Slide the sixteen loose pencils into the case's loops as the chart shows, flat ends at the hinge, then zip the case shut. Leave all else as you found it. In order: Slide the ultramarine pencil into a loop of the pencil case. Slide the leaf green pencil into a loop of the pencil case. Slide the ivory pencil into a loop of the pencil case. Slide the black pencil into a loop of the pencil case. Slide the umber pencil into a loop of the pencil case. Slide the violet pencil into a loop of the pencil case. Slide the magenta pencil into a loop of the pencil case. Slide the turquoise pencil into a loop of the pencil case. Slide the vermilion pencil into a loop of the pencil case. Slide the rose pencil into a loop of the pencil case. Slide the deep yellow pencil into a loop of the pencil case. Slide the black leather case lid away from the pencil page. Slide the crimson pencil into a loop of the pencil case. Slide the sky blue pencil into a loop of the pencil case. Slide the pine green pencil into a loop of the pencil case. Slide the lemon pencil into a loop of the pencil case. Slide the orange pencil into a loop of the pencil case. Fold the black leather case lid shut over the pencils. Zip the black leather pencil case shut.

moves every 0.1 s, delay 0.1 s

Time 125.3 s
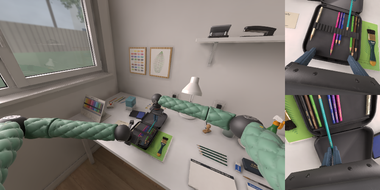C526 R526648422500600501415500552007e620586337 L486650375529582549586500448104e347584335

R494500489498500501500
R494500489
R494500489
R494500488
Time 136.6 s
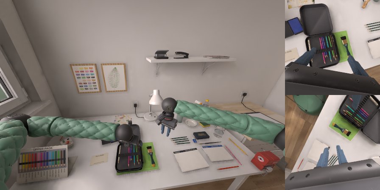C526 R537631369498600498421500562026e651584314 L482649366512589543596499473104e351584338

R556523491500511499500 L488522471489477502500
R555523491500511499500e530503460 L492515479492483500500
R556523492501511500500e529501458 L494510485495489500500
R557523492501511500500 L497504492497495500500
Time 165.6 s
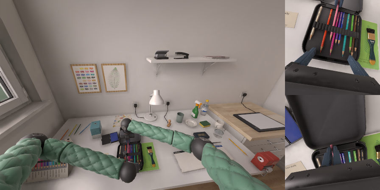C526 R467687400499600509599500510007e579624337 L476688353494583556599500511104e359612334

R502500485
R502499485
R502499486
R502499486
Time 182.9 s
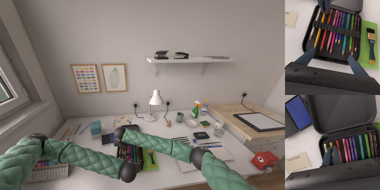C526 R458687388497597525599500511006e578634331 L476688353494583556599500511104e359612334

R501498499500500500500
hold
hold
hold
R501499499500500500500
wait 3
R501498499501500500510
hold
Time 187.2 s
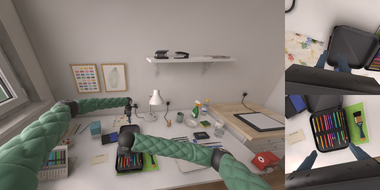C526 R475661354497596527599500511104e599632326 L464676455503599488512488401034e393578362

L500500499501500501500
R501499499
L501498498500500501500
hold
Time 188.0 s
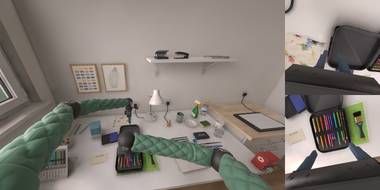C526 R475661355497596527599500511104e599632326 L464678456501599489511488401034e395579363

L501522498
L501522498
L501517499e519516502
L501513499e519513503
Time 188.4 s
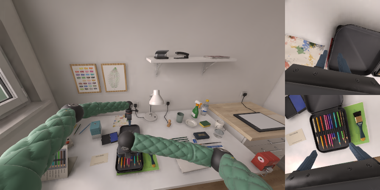C526 R475661355497596527599500511104e599632326 L464687456501599488511488401034e398585363

L501510498
L500506498
L500501499
hold
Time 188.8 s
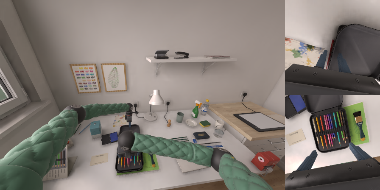C526 R475661355497596527599500511104e599631326 L464693456501599488511488401034e400587363

L501498499500500500466
hold
hold
hold
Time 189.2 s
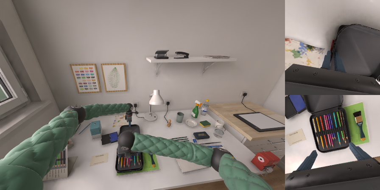C526 R475661355497596527599500511104e599631326 L464693456501599488511488401005e400587363

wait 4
L500497498
hold
hold
L504495499501502500500
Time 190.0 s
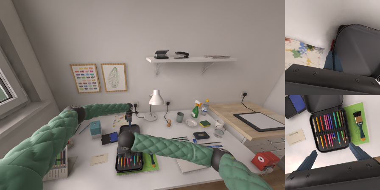C526 R475661355497596527599500511104e599631326 L464693456501599488511488401005e400587363

L509493499502503500500
L515494499502505500500
L519496499501506500500
L522497500501507500500
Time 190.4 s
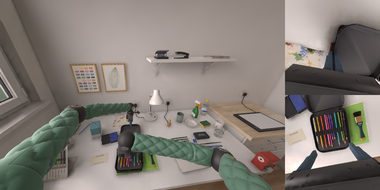C526 R475661355497596527599500511104e599631326 L468691456501600490506490401005e401586364

L522497500501507500500
L521498499501507500500e528506505
L521498497501507500500
L523497497501508500500
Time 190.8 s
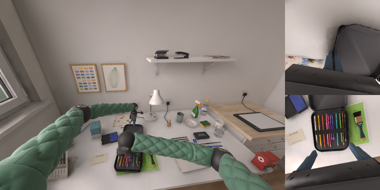C526 R475661355497596527599500511104e599632326 L477691456500600491495491401005e407587365

L521498496500507500500
L522498496500507500500
L522498496500507500500
L522498495500507500500
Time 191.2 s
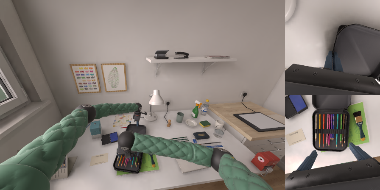C526 R475661355497596527599500511104e599632326 L486691455498600491484490402005e414588366

L521498495501507500500
L520498494501507500500e526506503
L520499494500507500500
L516500495499505500500
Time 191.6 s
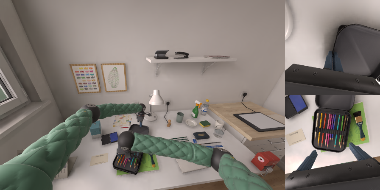C526 R475661355497596527599500511104e599632326 L495692453497600491474491404005e420588367

L511502496498503500500
L507501497499502500500
hold
hold
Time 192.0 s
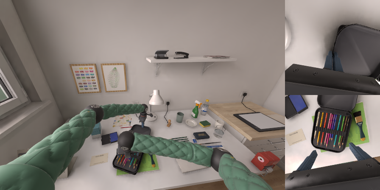C526 R475661355497596527599500511104e599632326 L499693452497599489469488406005e424589367

R500492499 L500498499500500500525
R500485499500501500500 L500497499
R499481499500503500500 L500489499
R497481499500506500500e495485511 L500480499501499500497
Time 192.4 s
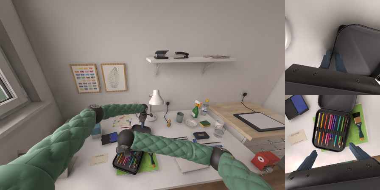C526 R475658355497596527600500510104e598631327 L498692452497599488469488406029e425589367

R493489499501511500500e492480515 L499470499501496500500
R490501499501516500500e488481515 L498468499500493500500
R488512499500520500500e485483514 L497476501500485500500
R488515500500520500500e483491510 L495488503501478500500
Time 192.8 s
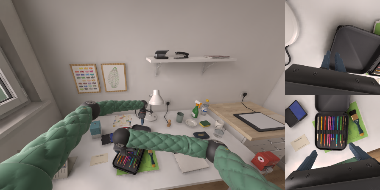C526 R471655355503596528600500491104e594624333 L498681453498599489477489403016e420583368

R491513500500516500500e486498505 L493498505501471500500
R494508499500511500500e490498504 L492501505501466500500
R498503499500506500500e497493504 L491502505501463501500e505507499
R500501498e501491505 L490502505501463501500e506507499
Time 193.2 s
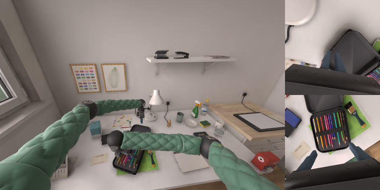C526 R468661355509596527595499470104e588621336 L495681455503600490522490403016e417582367

Re502493503 L490501506501463501500e505508499
L490502507501463501500e505509498
L490501507501463501500e506509499
L489501508501462501500e507508500
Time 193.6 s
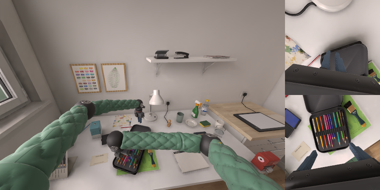C526 R468661355509596527595500470104e587618337 L490682458506600494570492429016e414582367

L489500509501463501500e509507500
L488498510501463501500e510507501
L488496511501464501500e511507501
L486495512500463502500e514506501
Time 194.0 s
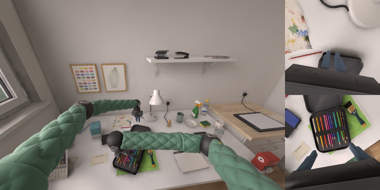C526 R468661355509596527595500470104e588618337 L485683463506600498597493476016e412581367

L485492515500462502500
L484490518500462501500
L483489518500463501500
L482488514500463502500e518503502
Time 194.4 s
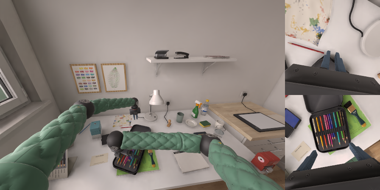C526 R468661355509596527595500470104e588618337 L478680470505600501595495531016e413581367

L482490507500463502500e513500502
L483493499500463501500
L483498489499463501500
L483500482499462501500
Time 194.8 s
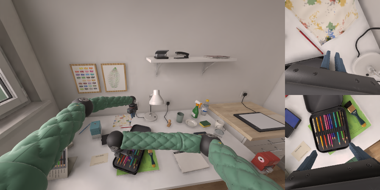C526 R468661355509596527595500470104e587618337 L471678473502600502565497576016e411578367

L485502475499463501500e485499496
L485504470499463501500e482496495
L487505471499466500500
L489507474499470500500
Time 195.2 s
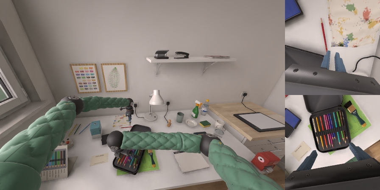C526 R468661355509596527595500470104e588618337 L464680462500600501516499599016e399573365

L492508481499478500500
L495508488499487500500
L498506493500494500500
hold
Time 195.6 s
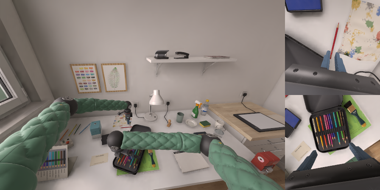C526 R468661355509596527595500470104e588618337 L461684456500600500488500599016e392574363

hold
hold
hold
L502504499
L504511500
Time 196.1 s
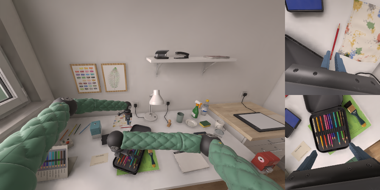C526 R468661355509596527595500470104e588618337 L461684455500600500487500599016e392574362

L505520500e522519505
L505524500
L505522500
L502517499
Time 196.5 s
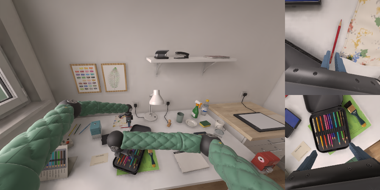C526 R468661355509596527595500470104e588618337 L462694456500600500487500599016e396578363

L501509499500500500500
L501503499
L501500498
L501499498
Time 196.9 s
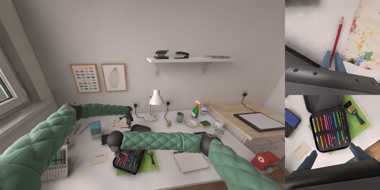C526 R468661355509596527595500470104e588618337 L462698456500600500487500599016e398582363

hold
L501498499500500500484
hold
hold
hold
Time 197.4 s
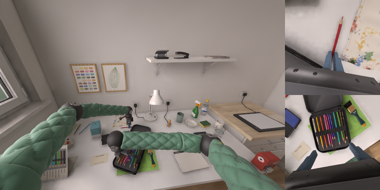C526 R468661355509596527595500470104e588618337 L463698456500600500487500599007e398582363

hold
hold
R500505498502500500500 L501490499
R500513497505500499500 L500479498500501501500
R500523496508500498500 L499467497500505500500e500488502
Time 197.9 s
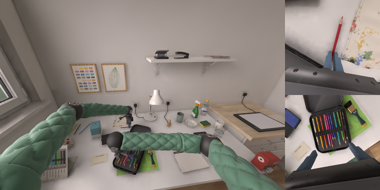C526 R468663355509595529595500470104e588618337 L463696456500600500488500599007e398582363

R499529496510500497500 L497462496500509500500
R499532495511500497500e493509497 L494468495500516500500
R499533495511500497500e492509498 L493478492500524500500
R500530496510500497500e492509497 L490489490499530499500
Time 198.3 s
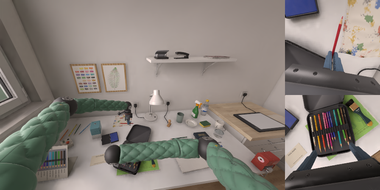C526 R467676354513590542595500470104e585622336 L461683455500600500506500600007e392573363

R500524496508500497500e493509497 L489496490499534499500
R500518496506500498500e494508497 L488499489500536499500
R500513497505500499500e496506498 L489499488500537499500
L492498488499537500500
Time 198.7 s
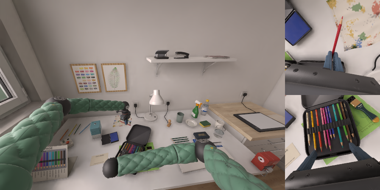C526 R467687352517584552595500469104e582626335 L456682450502600499554500584007e385572360

L493498489499537500500e500506499
R501499499 L497497491499536499500
L499496492499536499500
R501499499 L501498491499537500500e505509502
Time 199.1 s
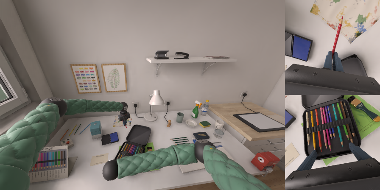C526 R467688352517583553595500470104e582626335 L453682447502600497590500544007e381572358

L503497492499538500500e508504503
L506496493499538500500
L509494494499537500500
L512496494499536501500
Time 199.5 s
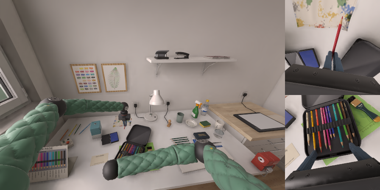C526 R467688352517583553595500470104e582626335 L455681444500600495599500490007e380572358

L514494496499537501500e517504507
L517494497499537500500e519502508
L519494497500536500500e519503508
L522493497500537501500e522504509
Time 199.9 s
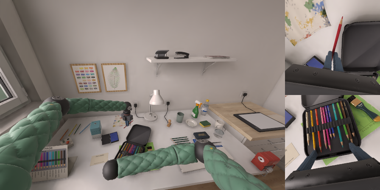C526 R467687352517583553595500470104e582626335 L461679443497600495579500439007e384571359

L523493498499537501500e524505509
L526493499499538501500e527504510
L526493500500537501500
L526493499500537501500
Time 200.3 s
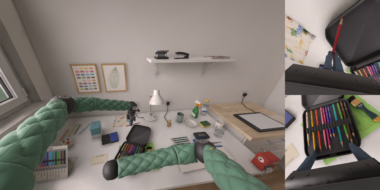C526 R467688352517583553595500470104e582626335 L471677442493600497536500407007e390571362

L524493498500537501500
L522494496501536501500e520503507
L522494494501537501500e518501506
L519494493500537501500e514502504
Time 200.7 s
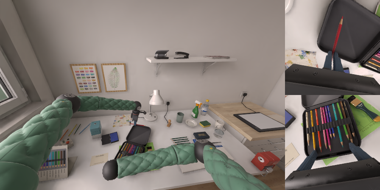C526 R467688352517583553595500470104e582626335 L481675442491600502482500402007e396570364

L516494491500537501500e510503503
L513496487501537500500e505503502
L510497484501536500500e500501500
L505497479500537500500e496501499
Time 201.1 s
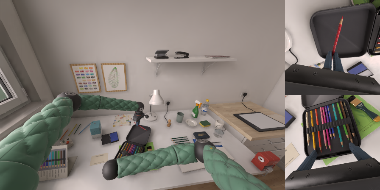C526 R467687352517583553595500470104e581626335 L487673438493599507433501425007e397567365

L500498474500537501500e489500496
L494499469501536501500
L489501464501536500500
L485502460501536500500e471502488
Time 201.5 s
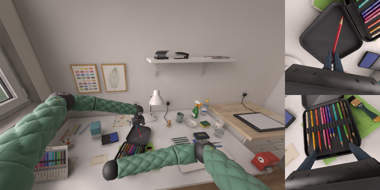C526 R467688352517583553595500470104e581626335 L486674426496599511404500471007e390565362

L482504458501536500500e471500487
L485510463500531500500e477503489
L488517469500526500500e485510492
L493521480500516500500e495513497
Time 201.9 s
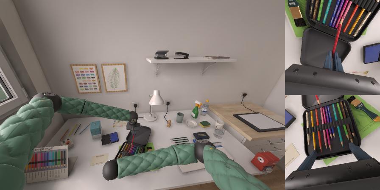C526 R467688353517583553595500470104e582626335 L479678411503599513402500520007e377563357

L497517490500507500500e501512500
L500512496500503500500
hold
L500499499
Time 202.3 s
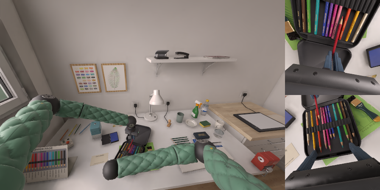C526 R467688353517583553595500470104e582626335 L478684407505599512405500531007e375567355

hold
hold
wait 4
L501499499
hold
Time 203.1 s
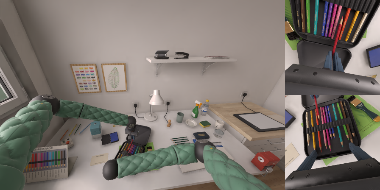C526 R467688353517583553595500470104e582626335 L478685407505599513405500531007e374567355

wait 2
R501500499 L501498498
R501503499
R501505499
R501507499
R501508499
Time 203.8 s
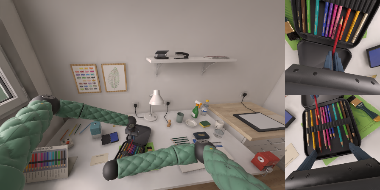C526 R467688353517583553595500469104e582627335 L478685407504599513405500531007e374567356

R501509499
hold
hold
L500499499
L499502496
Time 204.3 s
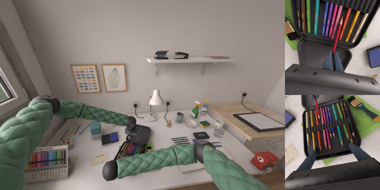C526 R467688353517582554595500469104e581627335 L477685408504599513405500531007e374568356

L497504492
L496504487499499501500
L495502484
R501509499 L496500484
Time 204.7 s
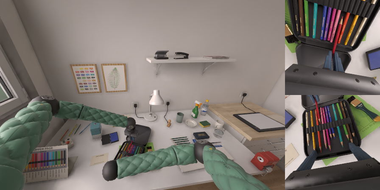C526 R467688353517582554595500469104e581627335 L476687405504599512405500530007e373569355

L496498486
L497498488
L497498488
L498499488
